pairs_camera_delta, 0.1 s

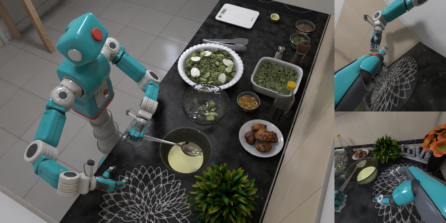R -154 200 891, 43 -34 83, 79 58 -17, 41, tips 10 6 82, 14 56 82, 3 56 82, -8 56 81, -18 58 72. L -139 127 1051, -29 87 41, 20 -36 91, 0, tips 36 -66 52, 16 -31 37, 3 -30 36, -9 -28 32, -20 -28 31. Camera 1936, -4 -58 -82

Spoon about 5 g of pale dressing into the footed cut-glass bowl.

R: position x=+0 y=+0 z=+0 grip=+1 thumb thumb_x=+0 thumb_y=+0 thumb_z=+0 index index_x=+0 index_y=-1 index_z=+0 ring ring_x=+0 ring_y=+0 ring_z=+0 | L: position x=+5 y=-5 z=-13 rotation rx=-1.6 ry=-7.9 rz=+3.8 thumb thumb_x=+0 thumb_y=+0 thumb_z=+0 index index_x=+0 index_y=-3 index_z=-1 middle middle_x=+0 middle_y=-3 middle_z=-1 ring ring_x=+0 ring_y=-3 ring_z=-1 little little_x=+0 little_y=-2 little_z=-1
